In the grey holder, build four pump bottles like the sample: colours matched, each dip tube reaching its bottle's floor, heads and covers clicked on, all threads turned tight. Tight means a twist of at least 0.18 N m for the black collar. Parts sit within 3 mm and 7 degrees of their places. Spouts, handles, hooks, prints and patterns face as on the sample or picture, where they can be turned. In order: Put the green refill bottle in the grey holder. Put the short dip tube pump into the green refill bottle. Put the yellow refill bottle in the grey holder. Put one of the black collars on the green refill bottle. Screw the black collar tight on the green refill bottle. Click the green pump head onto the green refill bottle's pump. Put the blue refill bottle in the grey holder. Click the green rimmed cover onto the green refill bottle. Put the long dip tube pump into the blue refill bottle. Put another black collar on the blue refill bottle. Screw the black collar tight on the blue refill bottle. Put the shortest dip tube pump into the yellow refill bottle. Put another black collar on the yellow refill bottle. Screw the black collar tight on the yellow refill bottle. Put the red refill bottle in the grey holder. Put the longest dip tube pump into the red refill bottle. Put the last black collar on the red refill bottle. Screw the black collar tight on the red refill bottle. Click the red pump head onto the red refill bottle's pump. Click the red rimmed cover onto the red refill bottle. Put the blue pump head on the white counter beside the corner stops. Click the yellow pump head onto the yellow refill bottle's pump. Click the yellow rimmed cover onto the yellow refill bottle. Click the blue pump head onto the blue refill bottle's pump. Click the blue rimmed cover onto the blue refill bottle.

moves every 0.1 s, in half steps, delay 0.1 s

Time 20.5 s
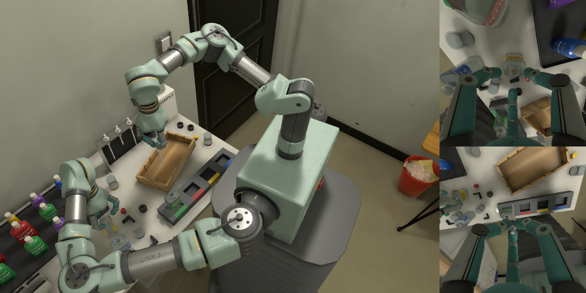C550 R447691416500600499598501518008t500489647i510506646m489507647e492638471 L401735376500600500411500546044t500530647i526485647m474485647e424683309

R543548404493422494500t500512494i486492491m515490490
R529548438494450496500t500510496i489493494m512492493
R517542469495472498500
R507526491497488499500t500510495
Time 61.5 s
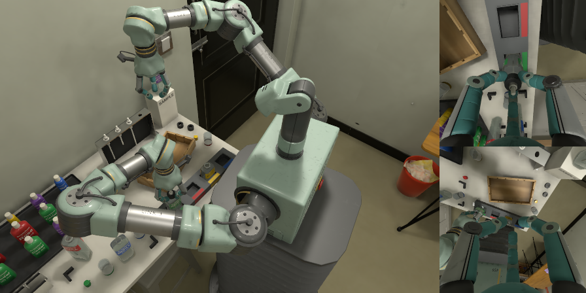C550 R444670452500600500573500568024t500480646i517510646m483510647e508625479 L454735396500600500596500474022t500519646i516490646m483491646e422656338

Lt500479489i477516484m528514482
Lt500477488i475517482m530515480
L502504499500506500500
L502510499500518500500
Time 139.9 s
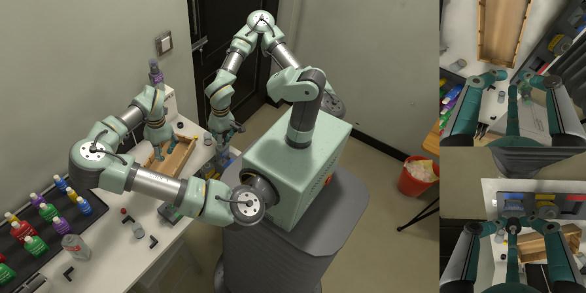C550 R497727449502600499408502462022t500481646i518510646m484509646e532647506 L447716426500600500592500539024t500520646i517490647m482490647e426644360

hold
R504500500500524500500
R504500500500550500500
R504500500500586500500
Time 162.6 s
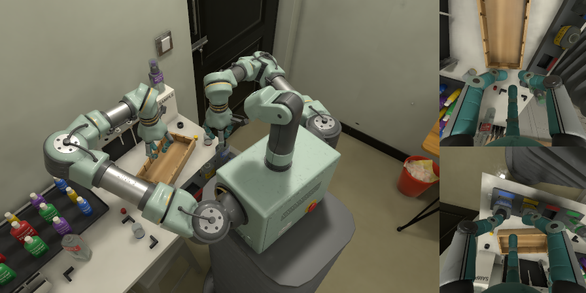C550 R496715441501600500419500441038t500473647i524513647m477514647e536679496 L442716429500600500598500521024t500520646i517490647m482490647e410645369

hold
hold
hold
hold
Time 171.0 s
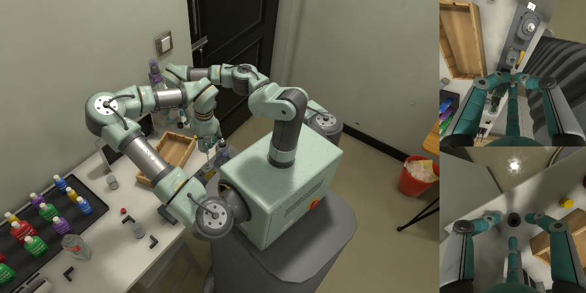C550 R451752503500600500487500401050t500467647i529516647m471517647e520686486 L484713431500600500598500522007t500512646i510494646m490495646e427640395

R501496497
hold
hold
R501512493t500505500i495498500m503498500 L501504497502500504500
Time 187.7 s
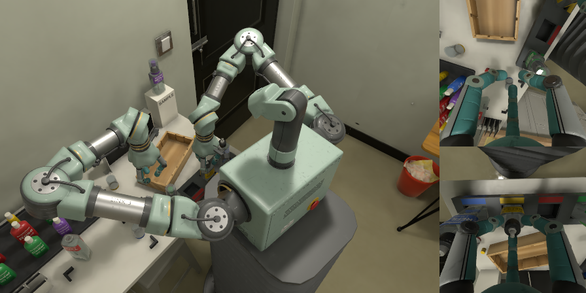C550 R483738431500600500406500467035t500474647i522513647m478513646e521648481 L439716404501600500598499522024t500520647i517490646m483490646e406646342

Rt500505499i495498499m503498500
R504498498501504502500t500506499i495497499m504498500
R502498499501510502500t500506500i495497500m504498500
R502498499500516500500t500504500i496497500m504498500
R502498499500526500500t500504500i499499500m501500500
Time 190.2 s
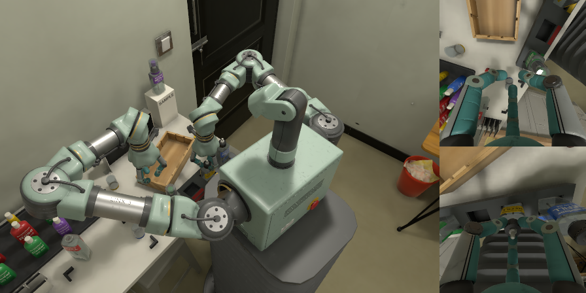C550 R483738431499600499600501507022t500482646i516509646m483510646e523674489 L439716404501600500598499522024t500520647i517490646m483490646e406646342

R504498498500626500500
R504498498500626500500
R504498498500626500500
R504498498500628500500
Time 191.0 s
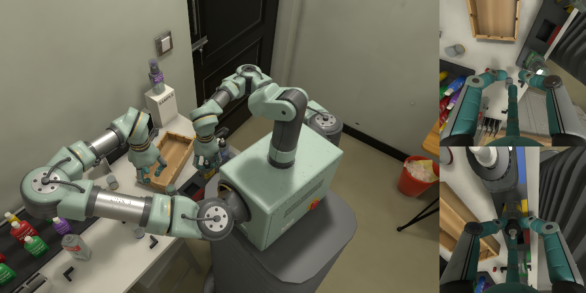C550 R483739431499600500520500402022t500482646i516509646m483510646e523688488 L439716404501600500598499522024t500520647i517490646m483490646e406646342

R504498498498626501500
R504498498499620498500e496548486
R502498499500584500500
R502498499500542500500
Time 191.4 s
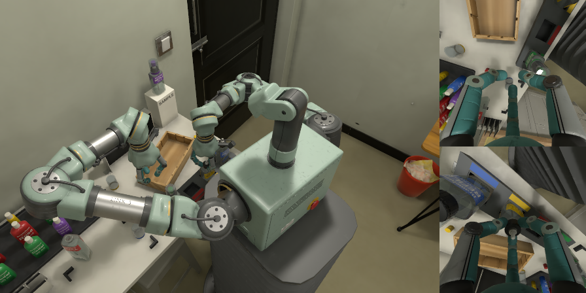C550 R483739431499600500439499421022t500482646i516509646m482510646e523696486 L439716404501600500598499522024t500520647i517490646m483490646e406646342

hold
hold
hold
R504498500500496500500t500506498i492496497m508495497
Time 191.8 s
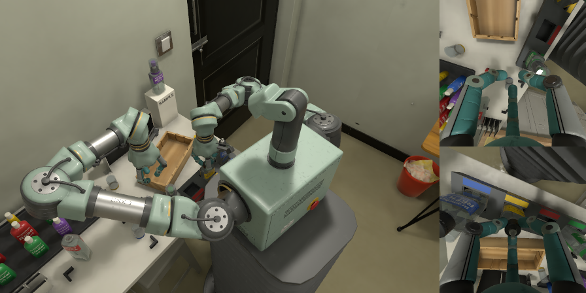C550 R483739431500600500425500434022t500482646i516510646m482509646e522699486 L439716403501600500598499522024t500520647i517490646m483490646e406646342

R504498500500488500500t500499500i500499500m501500500
R504498500500474500500t500498500i501501500m499501500
R502498499500456500500t500497500i502501500m498501500
R502498499500426500500t500497499i503502499m497502499
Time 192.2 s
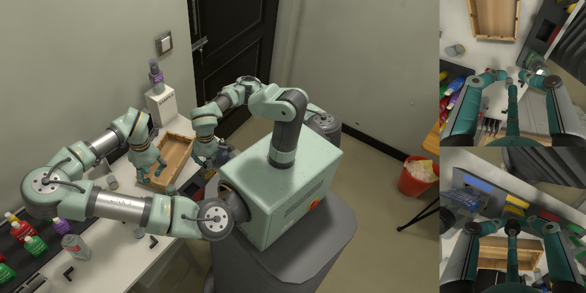C550 R483739431500600500432500427026t500479646i518510646m481510647e523698486 L439716404501600500598499522024t500520647i517490646m483490646e406646342

R502498499500396500500t500498500
R504498500500378500500m499501500
R504496500500372500500
R504496500500370500500t500499500
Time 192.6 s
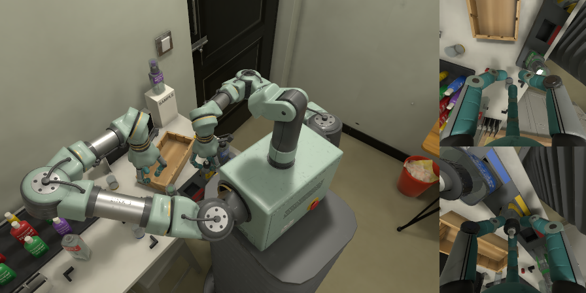C550 R483739431500600500477500403031t500477646i520512645m479512646e523692487 L439716404501600500598499522024t500520647i517490646m483490646e406646342

R502496499500370500500t500498500i501501501
R502498499500370500500
R502498499498370501500i501501501m500501500
R504498498498368501500e503464503
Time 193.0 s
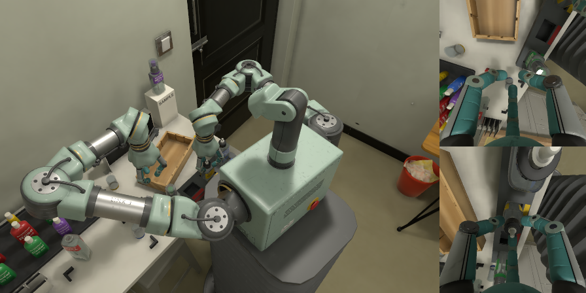C550 R483739431500600500561500421033t500475646i521512646m479512646e523683488 L439716404501600500598499522024t500520647i517490646m483490646e406646342

R504498500500368500500i501500500
R504498500501370502500m499500500
R503498501501370502500
R502496499500370500500
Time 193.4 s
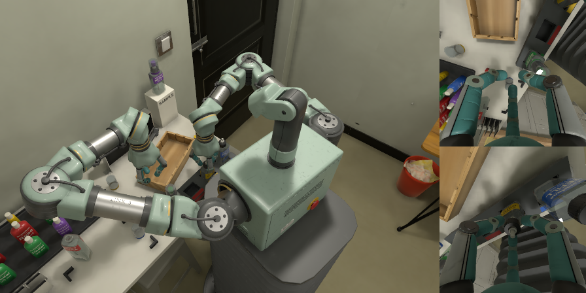C550 R483739431500600500598500479034t500475646i522513646m479513646e523676489 L439716404501600500598499522024t500520647i517490646m483490646e406646342

R504496498500370500500
R504496498500370500500
R504498498500370500500
R503498501500368500500
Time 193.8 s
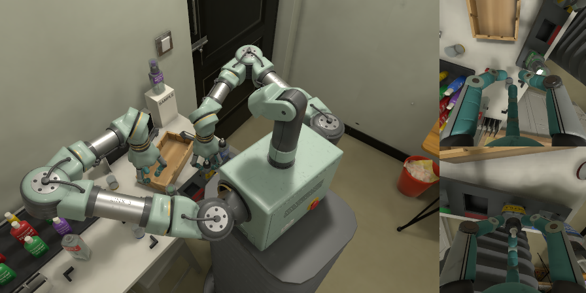C550 R483739431500600500578500563034t500475646i522513646m478512646e523668488 L439716403501600500598499522024t500520647i517490646m483490646e406646342

R503498501500368500500
R503498501498370501500
R504498498498370501500
R504498498500370500500
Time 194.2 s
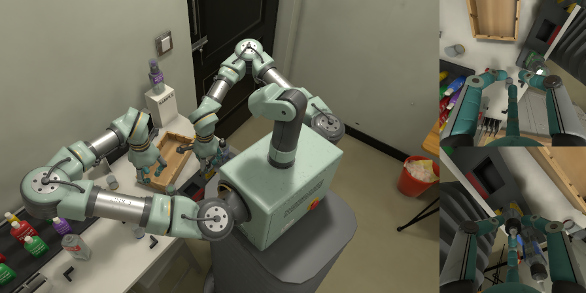C550 R483739431500600500510500600034t500475646i522513646m478512646e522661486 L439716403501600500598499522024t500520647i517490646m483490646e406646342

R504496498501368502500
R502496499501370502500
R502498499500370500500
R503498501500370500500
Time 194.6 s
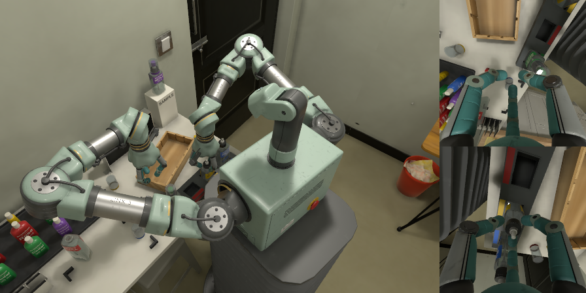C550 R483739431499600500444500583034t500475646i522513646m478512646e522655484 L439716403501600500598499522024t500520647i517490646m483490646e406646342

R504498500500368500500
R504498500500368500500
R504498498500376500500
R502498499500414500500
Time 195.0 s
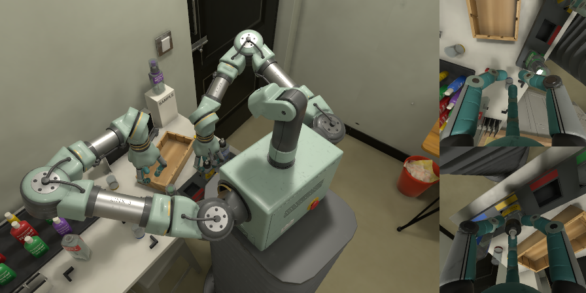C550 R483739431500600500400500508034t500475646i522513646m478512646e521651482 L439716404501600500598499522024t500520647i517490646m483490646e406646343

R502496499500456500500
hold
hold
hold
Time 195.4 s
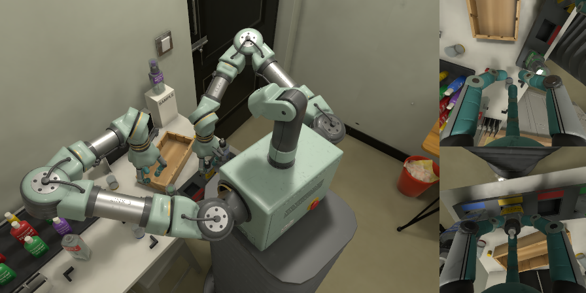C550 R483739431500600500402500479034t500475646i522513646m478512646e521649481 L439716403501600500598499522024t500520647i517490646m483490646e406646343

R504498500501506502500t500504500i496498500m504498500
R504498498501510502500
R504498498500516500500t500504500m504498500
R502498499500526500500t500504500i496498500m504498500
R503500501500560500500t500504500i496498500m502499500
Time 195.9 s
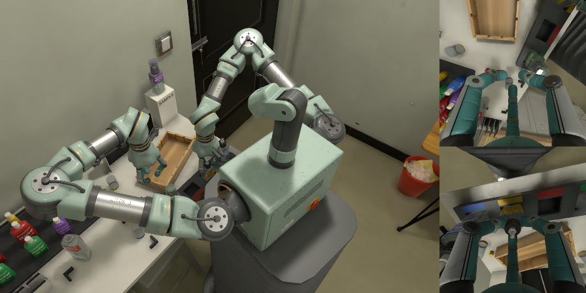C550 R483739431499600500401499484027t500479646i519511646m481511647e521649481 L439716404501600500598499522024t500520647i517490646m483490646e406646343

R503500501500596500500t500499500i500499500m501500500
R504500498498624501500t500508496i489494494m511493494e504534516
R504498498498632501500t500517491i479488487m522486487
R504498500500634500500t500520490i475488485m525484484
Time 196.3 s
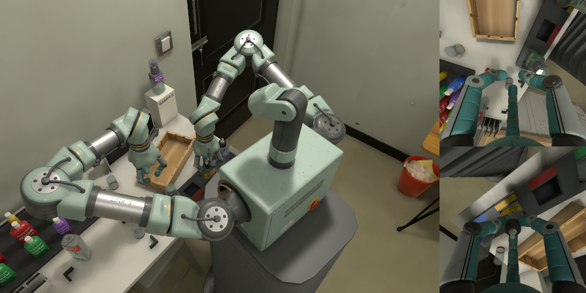C550 R483739431500600500402500522026t500479647i518510647m482512647e521652483 L439716403501600500598499522024t500520647i517490646m483490646e406646343

R504498500500634500500t500515493i480492489m520486488
R504498498500634500500
R504498498500634500500
R504498498500634500500i480493490m519485488
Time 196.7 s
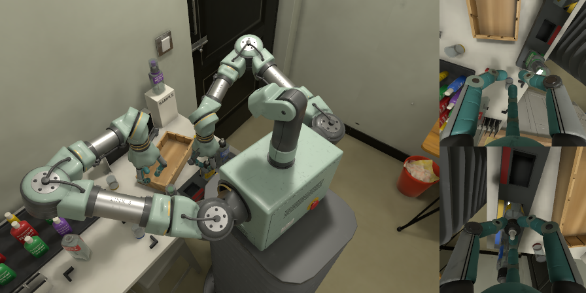C550 R483739431500600500458500591022t500482646i517508645m483511646e522657485 L439716404501600500598499522024t500520647i517490646m483490646e406646342

R502498499500634500500
R504498498500634500500i480494490
R504498500500634500500
R504498500500634500500e505548511
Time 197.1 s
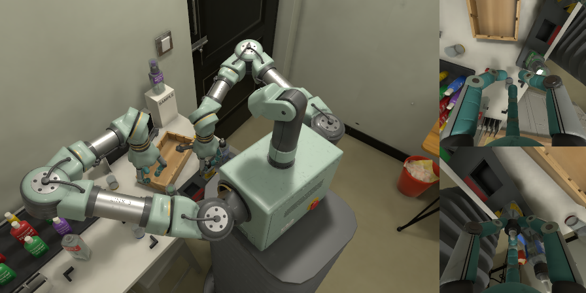C550 R483739431500600500537500593022t500482646i517508645m483510646e522663487 L439716404501600500598499522024t500520647i517490646m483490646e406646342

R504500498500634500500t500516491i477492487m522484485
R504500498500634500500t500519490i475490485m525483483
R504502498500634500500t500521489i472489483m527482480
R504506498500634500500m528482480
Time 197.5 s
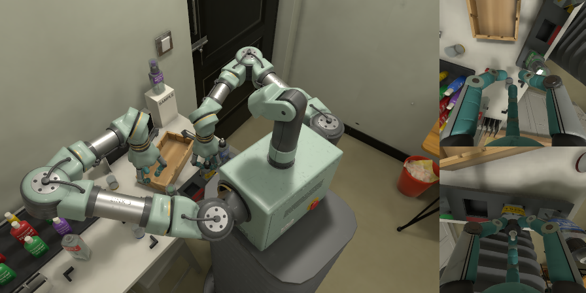C550 R483739431500600500589500546022t500482645i516509645m483510646e523671488 L439716404501600500598499522024t500520647i517490646m483490646e406646342

R504508498500634500500t500520489
R504508498500634500500
R504508498500634500500
R504508498500634500500
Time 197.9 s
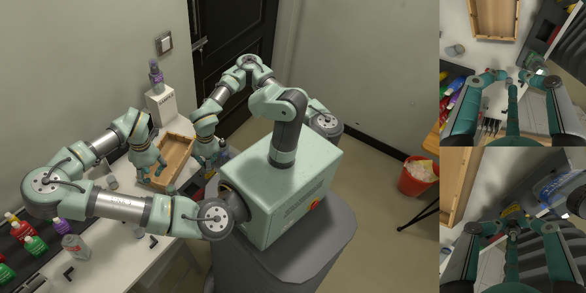C550 R483740431499600500594500467021t500482645i516508645m483510646e523678489 L439716404501600500598499522024t500520647i517490646m483490646e406646342

R503508497500634500500
R503506497500634500500
R503506497500634500500i472490483m527482481
R503506497500634500500e501562491
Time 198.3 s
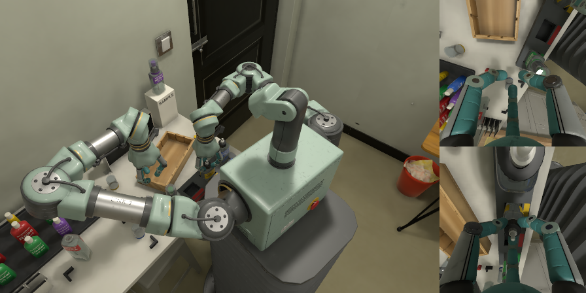C550 R483740431499600500531500405021t500482645i516508645m483510646e523686488 L439716404501600500598499522024t500520647i517490646m483490646e406646342

R503504497498628501500
R503500497498596501500i471491482m525480481
R504496498500562500500i469494483m523478482
R503494497500544500500i468497483m521475482
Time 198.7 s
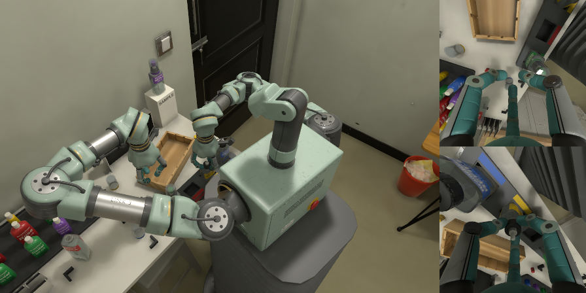C550 R483740431499600500464500407021t500482645i518505645m487513645e523695487 L439716404501600500598499522024t500520647i517490646m483490646e406646342

R505494496500546500500i468498483m520474481
R503494497500548500500i468499483m519472482
R502496499500544500500i470501484m519471481
R501496502500530500500i471503485m518469480
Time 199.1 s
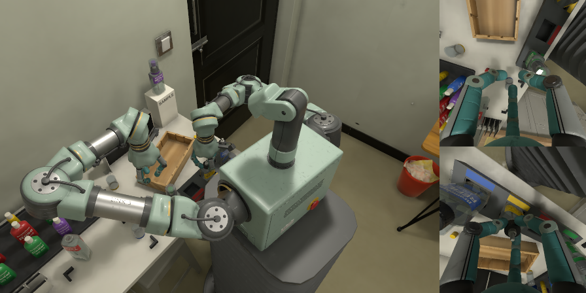C550 R484740431500600500435500424020t500482645i516502644m487516645e523698486 L439716403501600500598499522024t500520647i517490646m483490646e406646342

Ri470505485m517467480
hold
Rt501520489i470507486m516466480
Rt501520489i470508486m516465479
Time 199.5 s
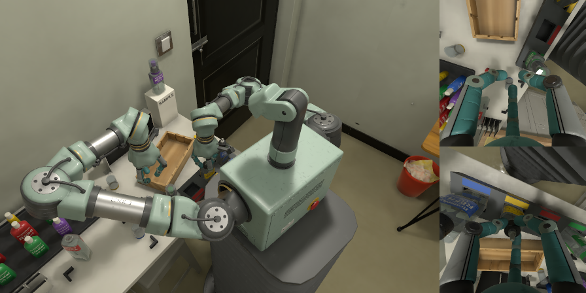C550 R484740431500600500426500433020t500482645i516502644m488516645e523699486 L439716403501600500598499522024t500520647i517490646m483490646e406646342

Rt501516492i477505490m514472485
R501492502t500506498i493500498m506492497
R501488502t500499500i501500500m499500500
R503472501t500498500i501501500m498501500
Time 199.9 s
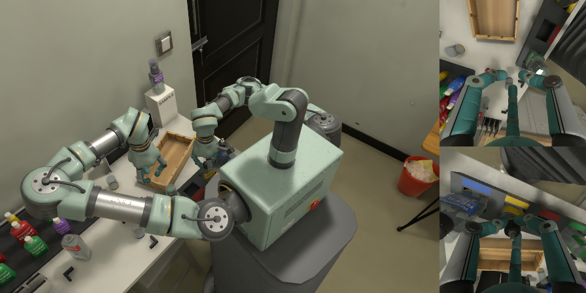C550 R483740431500600500426500433022t500481646i517502645m488517646e523699486 L439716403501600500598499522024t500520647i517490646m483490646e406646342

R504452498500502500500t500497500i502503500m496500500
R512430488t500496500i503503500m496500500
R521418476t500493500i506508501m493500500
R533416465t500495500i505508501m493497500
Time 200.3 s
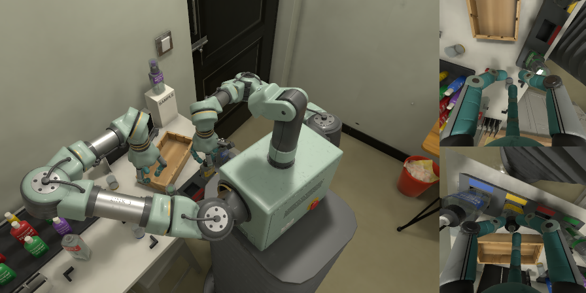C550 R484731430500600500425500434029t500477646i520504645m484518646e521694486 L439716404501600500598499522024t500520647i517490646m483490646e406646342

R539424458t500497501i503508502m494497501
R540442460i501505501m496497501
R534462467
R522482480m499499500
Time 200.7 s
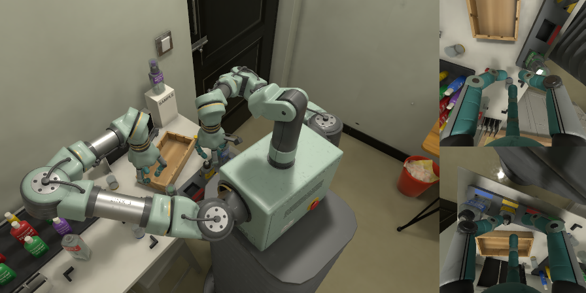C550 R490719423499600500425500434038t500473647i523513647m477515647e516686483 L439716403501600500598499522024t500520647i517490646m483490646e406646342

R511492491
hold
hold
B500501501
B500504509
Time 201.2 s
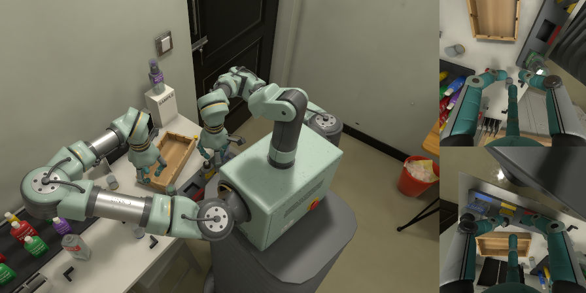C550 R492717422500600500425500434038t500473647i524513647m477514646e514685482 L439716404501600500598499522024t500520647i517490646m483490646e406646343

Rt500499500 B500510525
B500517543
B499523558
B499527567
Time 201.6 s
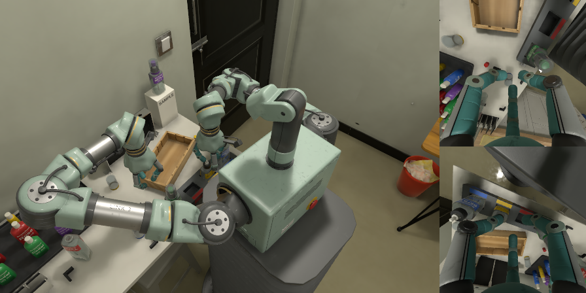C550 R487717417499600499429499429039t500472647i524513647m477514646e505685478 L435716396500600500596500528024t500520647i517490646m483490646e405646332

B498529571
B499528568
B499524560
B499518546
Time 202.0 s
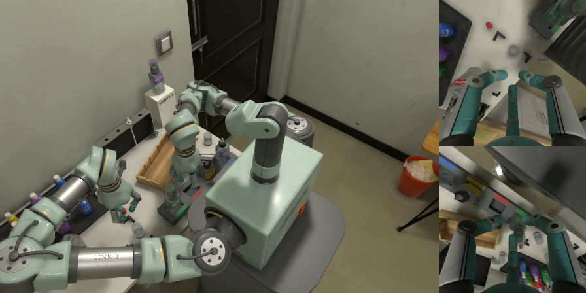C550 R471718400500600500442500418039t500472647i524513647m477514646e477685461 L424716370501600500590499543024t500520647i517490646m483490646e407646299

B499511528
hold
hold
hold
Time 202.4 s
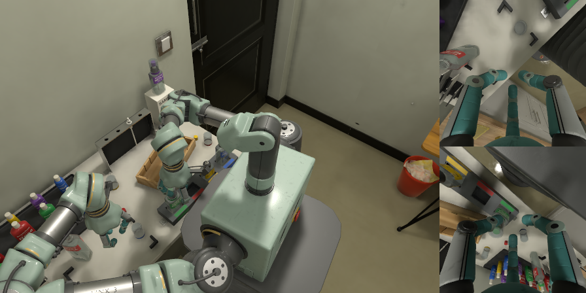C550 R464717387500600500452500412039t500472647i524513647m477514646e466685452 L421716352501600501585499553024t500520647i517490646m483490646e410646285

hold
hold
hold
hold
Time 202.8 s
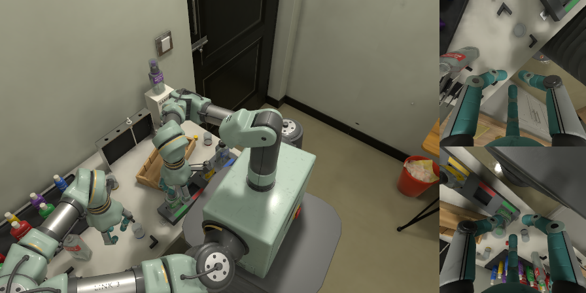C550 R464718388500600500452500413039t500472647i524513647m477514646e466685452 L421716353501600500585499553024t500520647i517490646m483490646e410646284

hold
hold
hold
hold
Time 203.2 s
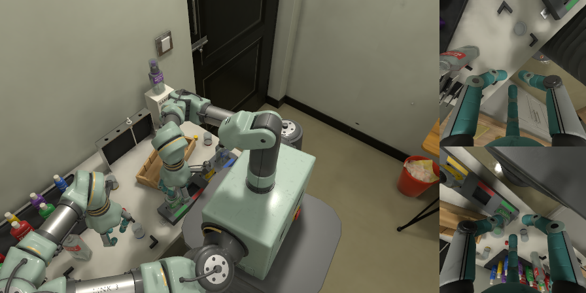C550 R464717387500600500452500412039t500472647i524513647m477514646e466685452 L421716353501600500585499553024t500520647i517490646m483490646e410646284

hold
L489480500t500507500i506496500m494496500
L468464502t500510500i509495500m491495500
L434462503
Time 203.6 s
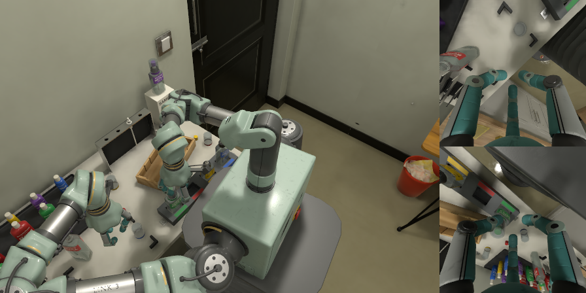C550 R464718388500600500452500413039t500472647i524513647m477514646e466685452 L420716353501600500585499553026t500521647i518490646m482490646e410646284

L405476505
L385496504
L379512505499498503500
L385524504
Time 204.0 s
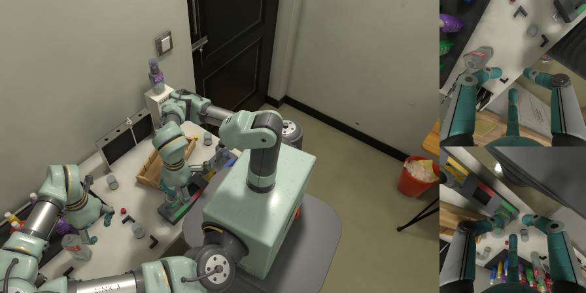C550 R464717388500600500452500412039t500472647i524513647m477514646e466685452 L405711354501600500585499553043t500530647i526485647m474485646e411645284

L396532504
L420536505
L447534502
L475522502
